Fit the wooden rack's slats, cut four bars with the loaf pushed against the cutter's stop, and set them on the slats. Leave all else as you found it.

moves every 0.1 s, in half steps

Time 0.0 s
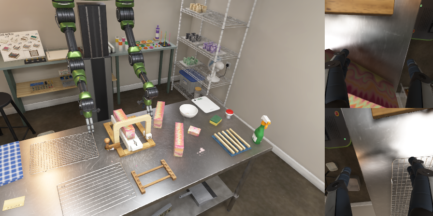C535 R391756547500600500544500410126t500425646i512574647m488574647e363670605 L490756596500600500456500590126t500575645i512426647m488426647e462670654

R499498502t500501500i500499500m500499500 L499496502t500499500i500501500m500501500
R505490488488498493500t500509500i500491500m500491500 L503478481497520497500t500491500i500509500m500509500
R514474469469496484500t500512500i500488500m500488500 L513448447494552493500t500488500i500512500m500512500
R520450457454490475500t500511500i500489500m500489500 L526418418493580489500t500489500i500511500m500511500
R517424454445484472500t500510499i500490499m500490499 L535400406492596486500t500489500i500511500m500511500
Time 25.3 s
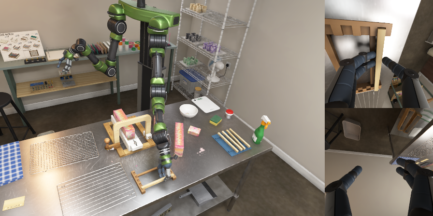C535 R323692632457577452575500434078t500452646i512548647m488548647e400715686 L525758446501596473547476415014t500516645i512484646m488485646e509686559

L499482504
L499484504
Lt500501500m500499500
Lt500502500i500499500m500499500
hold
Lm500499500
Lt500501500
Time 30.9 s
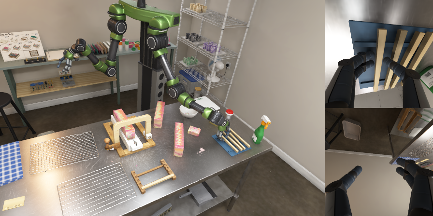C535 R323692632457577452575500434078t500452646i512548647m488548647e400715686 L634760540525597500586478546019t500519645i512482647m488482646e543699591

hold
Lt500497500i500504500m500504500
Lt500496500i500505500
Lm500504500
Lt500496500i500505500m500505500
Lt500501500i500500499m500505500
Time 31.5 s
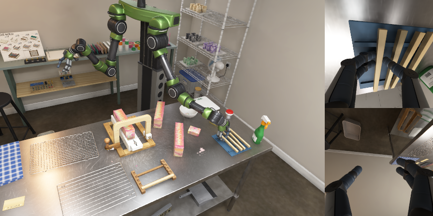C535 R323692632457577452575500434078t500452646i512548647m488548647e400715686 L634760540525597500586478546012t500516645i512486647m488487647e543699591

Lt500499500i500501500m500501500
Lt500494498i500505498m500504498
Lt500486494i500510496m500507496
Lt500484493i500513495m500511495
hold
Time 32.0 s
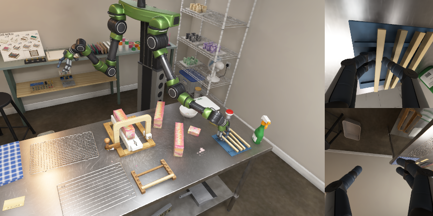C535 R323692632457577452575500434078t500452646i512548647m488548647e400715686 L634760540525597500586478546009t500513644i512487646m488487646e543699591

Li500513495m500512495
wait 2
L501466504
L501432502
L498406501
L493402498500502500500
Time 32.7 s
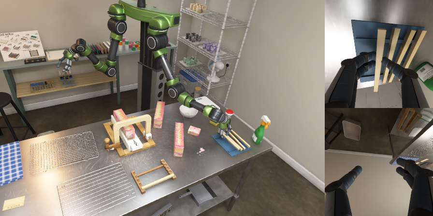C535 R323692632457577452575500434078t500452646i512548647m488548647e400715686 L634752540526597500586478546009t500513644i512487646m488487646e543700592

L478410487502508499500
L459426472502516499500
L431448450500528500500
L404468431500538500500
L383484414500546500500
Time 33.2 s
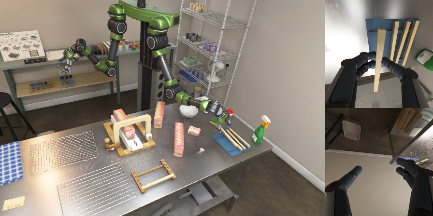C535 R323692632457577452575500434078t500452646i512548647m488548647e400715686 L627739534526597497590477537009t500513644i512487646m488487646e537702592

L370494403500550500500
L365500398500554500500
L362502396498556501500
L362504396498556501500
L362502396498556501500
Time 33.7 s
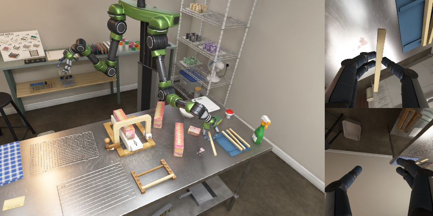C535 R323692632457577452575500434078t500452646i512548647m488548647e400715686 L598738511523597488597477498009t500513644i512487646m488487646e525707591

L362502395500556500500
L362502395500556500500t500488496
L362502395498554501500
L362500396498554501500
L362500396498556501500
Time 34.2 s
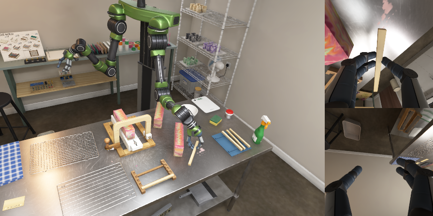C535 R323692632457577452575500434078t500452646i512548647m488548647e400715686 L569739489517596480589476462009t500513644i512487646m488487646e517706587

L362502396498556501500
L362500395498556501500
L362502395498556501500
L364502396498554501500
L369504401499552502500
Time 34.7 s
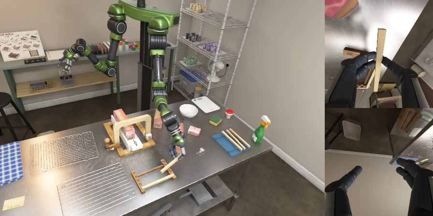C535 R323692632457577452575500434078t500452646i512548647m488548647e400715686 L541740466508596475567476430009t500513645i512487646m488487646e510702577

L386512415499546502500
L406524430498538501500
L437540453498526501500
L462554473498516501500
L482564488
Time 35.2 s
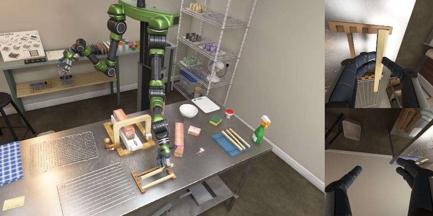C535 R323692632457577452575500434078t500452646i512548647m488548647e400715686 L523745453502597474549476416009t500513645i512487646m488487646e507695568

L493568498
L499550502
hold
hold
hold
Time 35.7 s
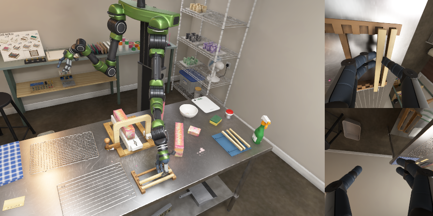C535 R323692632457577452575500434078t500452646i512548647m488548647e400715686 L522756451501596473547476415009t500513645i512487646m488487646e507694567

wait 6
L499496504
L499498504
L498500507
L498502507
L497504505
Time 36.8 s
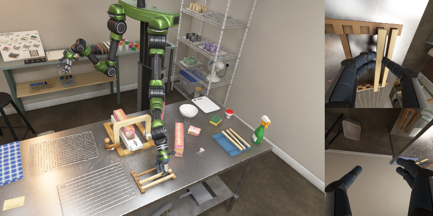C535 R323692632457577452575500434078t500452646i512548647m488548647e400715686 L522756452501596473547476415009t500513645i512487646m488487646e506694567

L499506504
L499508504
L501506504t500491497i500510496m500510496
L499504504t500497499i500504499m500503499
Lt500501500i500499500m500499500
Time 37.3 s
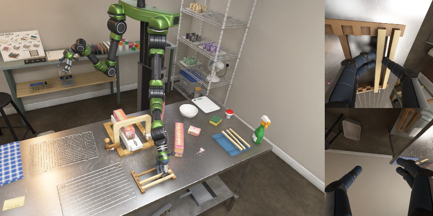C535 R323692632457577452575500434078t500452646i512548647m488548647e400715686 L522758452501596473547476415010t500514645i512487647m488487646e506694567

L497498505t500502500i500498500m500498500
L498494507t500503500i500497500m500496500
L498488507m500497500
L499482504i500498500
L499484504i500498500
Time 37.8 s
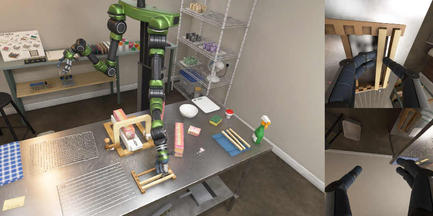C535 R323692632457577452575500434078t500452646i512548647m488548647e400715686 L521757452501596473547476415017t500517645i512484647m488484647e506695568

Lt500501500m500499500
Lm500499500
hold
L501496502t500501500m500499500
hold
L501478502
L501448502
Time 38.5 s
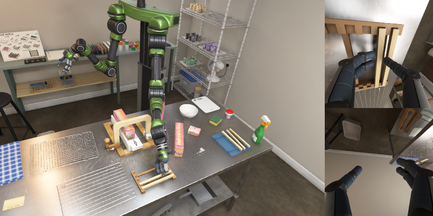C535 R323692632457577452575500434078t500452646i512548647m488548647e400715686 L521755452501596473547476415019t500519645i512482647m488482647e506695568

L502420506
L504406507501498502500
L519410518501492502500
L538424533500486500500
L566446553500476500500
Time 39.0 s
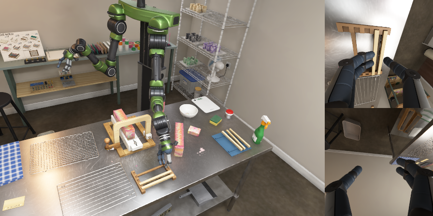C535 R323692632457577452575500434078t500452646i512548647m488548647e400715686 L525738455502596473551476418020t500519645i512482647m488482647e507696570

L595470574500466500500
L616486591500456500500
L629498602500452500500
L636502606500450500500
L639504607502448499500
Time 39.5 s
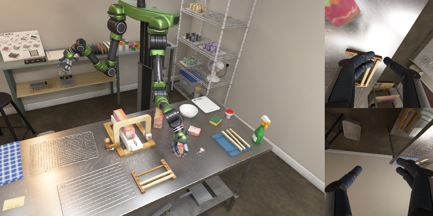C535 R323692632457577452575500434078t500452646i512548647m488548647e400715686 L547736472508596474572476435020t500519645i512482647m488482647e512703581

L639506609502448499500
L639506609502448499500
L639506609500448500500
L639506607500448500500
L639506609502448499500
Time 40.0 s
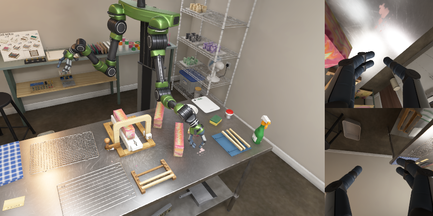C535 R323692632457577452575500434078t500452646i512548647m488548647e400715686 L575738493516596479591477465020t500519645i512482647m488482647e519707589

L639506609502448499500
L639506609502448499500
L639506607500448500500
L639506607502448499500
L639506607502450499500
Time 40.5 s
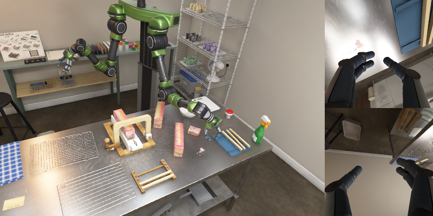C535 R323692632457577452575500434078t500452646i512548647m488548647e400715686 L607740517522597488597478503020t500519645i512482647m488482647e528707593

L639506609502450499500
L641504609499448498500
L634508605499450498500
L626512596499454498500
L603524582502462499500
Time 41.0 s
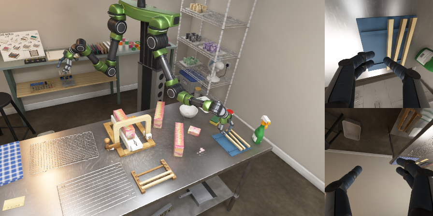C535 R323692632457577452575500434078t500452646i512548647m488548647e400715686 L635742538525597497591478536020t500519645i512482647m488482647e541701593

L579536563502470499500
L551550542502480499500
L527562524
L511556511
L502538506
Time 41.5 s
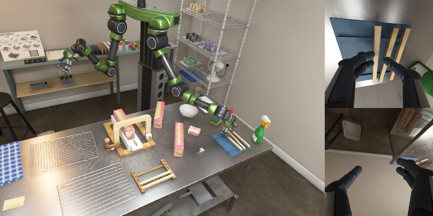C535 R323692632457577452575500434078t500452646i512548647m488548647e400715686 L644753545525597500586477546020t500519645i512482647m488482647e548697592

hold
hold
hold
hold
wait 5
L499502504498498501500
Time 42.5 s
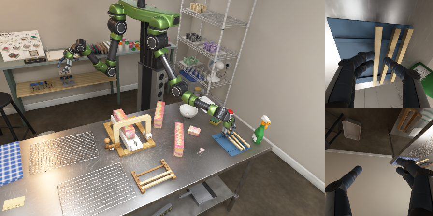C535 R323692632457577452575500434078t500452646i512548647m488548647e400715686 L643754545525597500586477546020t500519645i512482647m488482647e548697592

L498506507
L498514507
L499522504
L499524502
L501522502
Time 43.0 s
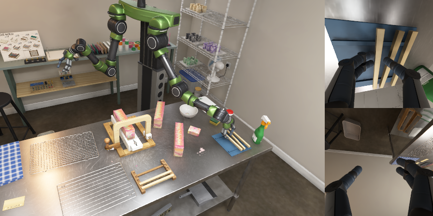C535 R323692632457577452575500434078t500452646i512548647m488548647e400715686 L643758545525597500586478547020t500519645i512482647m488482647e548696592

L499516502
hold
L499504502
hold
hold
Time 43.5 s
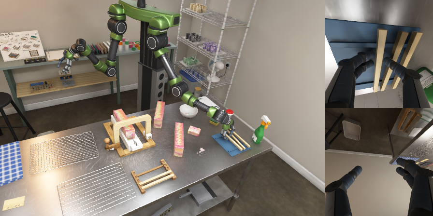C535 R323692632457577452575500434078t500452646i512548647m488548647e400715686 L643760545525597500586478547020t500519645i512482647m488482647e548696592

Lt500497501i500505500m500504500
Lt500496501m500505500
Lt500496500i500506500m500505500
Lt500494500i500506500m500505500
Lt500499500i500501500m500505500
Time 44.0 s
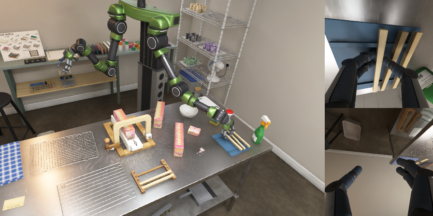C535 R323692632457577452575500434078t500452646i512548647m488548647e400715686 L643760545525597500586478546012t500515646i512487648m488487647e548696592

Lt500497499i500503499m500502499
Lt500491496i500508496m500506497
Lt500484492i500513494m500510495
Lt500483492i500514494m500512495
hold
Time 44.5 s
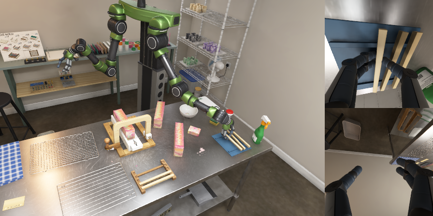C535 R323692632457577452575500434078t500452646i512548647m488548647e400715686 L643760545525597500586478547009t500513644i512488647m488487646e548696592

Lt500486494m500513495
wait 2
L501466504
L501432504
L499406502
L494400502498502501500
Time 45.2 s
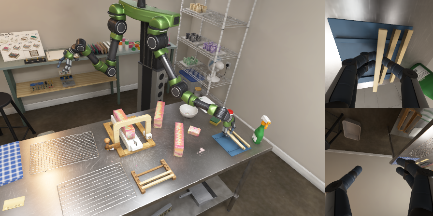C535 R323692632457577452575500434078t500452646i512548647m488548647e400715686 L643752545525597500586478547009t500513644i512488647m488487647e548697592

L481408493500506500500
L465420478500512500500
L437442459500522500500
L409462440500532500500
L384480424501540502500
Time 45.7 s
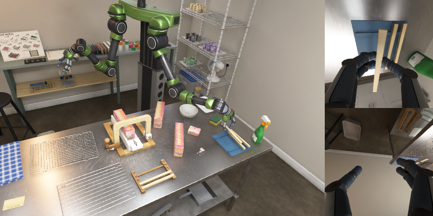C535 R323692632457577452575500434078t500452646i512548647m488548647e400715686 L635738539525597497590478537009t500513644i512488647m488487647e542700593

L369490413501546502500
L361496407501550502500
L358500404499550502500
L358502404499550502500
L356502404499550502500
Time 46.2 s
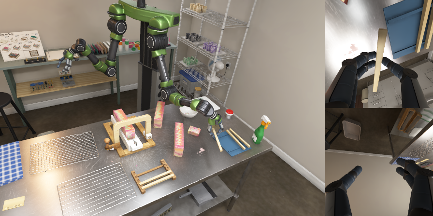C535 R323692632457577452575500434078t500452646i512548647m488548647e400715686 L607737519522597489598478505009t500513644i512488647m488487647e529706593

L356502404501552502500
L356500404501552502500
L356500404501552502500
L356500404499550502500
L358502404499550502500
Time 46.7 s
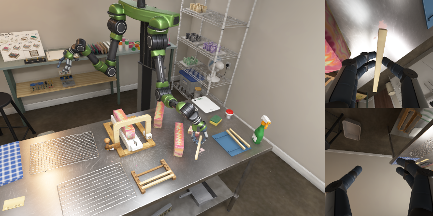C535 R323692632457577452575500434078t500452646i512548647m488548647e400715686 L577737499516597483593479470009t500513644i512488647m488487647e519708591

L358502404499550502500
L357500402499552502500
L355500402499552502500t500487495i500514494m500514494
L355500402499552502500
L356500404499550502500
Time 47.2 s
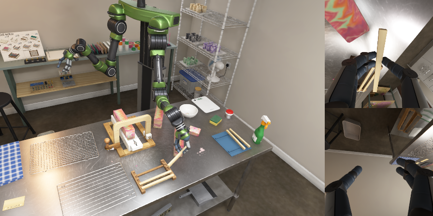C535 R323692632457577452575500434078t500452646i512548647m488548647e400715686 L548738478508597479577480439009t500513645i512488647m488487646e512705584

L361502407499548502500
L371506413499546502500
L389516427501540502500
L412528443501532502500
L442544462498522501500
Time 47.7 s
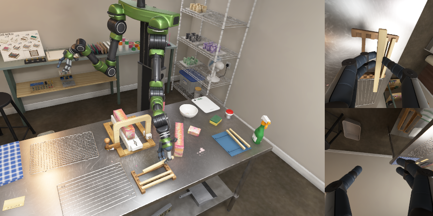C535 R323692632457577452575500434078t500452646i512548647m488548647e400715686 L524740462501598478556481419009t500513645i512488647m488488646e506699573

L468558480
L486568493
L496568499
L499550502
hold
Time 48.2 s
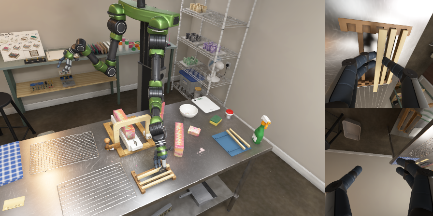C535 R323692632457577452575500434078t500452646i512548647m488548647e400715686 L518754458499597478550481416009t500513645i512488647m488488646e505698572

hold
L501500504
hold
hold
hold
L499500502501500502500
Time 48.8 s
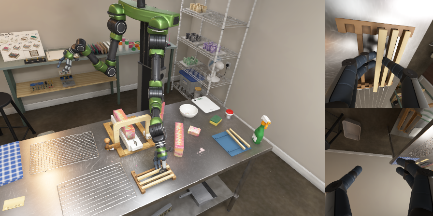C535 R323692632457577452575500434078t500452646i512548647m488548647e400715686 L518756458499597477550481416009t500513645i512488647m488488646e505698572

L499504504
L499506504501502502500
L501506504501502502500
L501506504
L501506502
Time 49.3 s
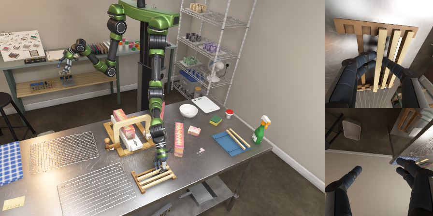C535 R323692632457577452575500434078t500452646i512548647m488548647e400715686 L518757458498598478550482415009t500513645i512488647m488488646e505697571

L499506502
L499506502t500490497i500511496m500511496
Lt500497499i500504499m500504499
L499500504t500501500i500499500m500499500
L498496507t500502500i500498500m500498500
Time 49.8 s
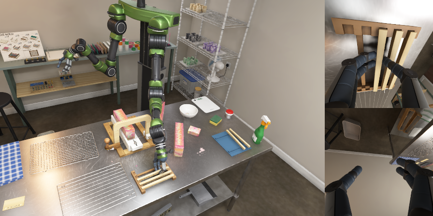C535 R323692632457577452575500434078t500452646i512548647m488548647e400715686 L518759458498598478550482415011t500515645i512487647m488486647e505697571

L498494507t500503500i500497500m500497500
L498488507t500503500i500497500m500497500
L499484504
L499484504
Li500498500m500498500
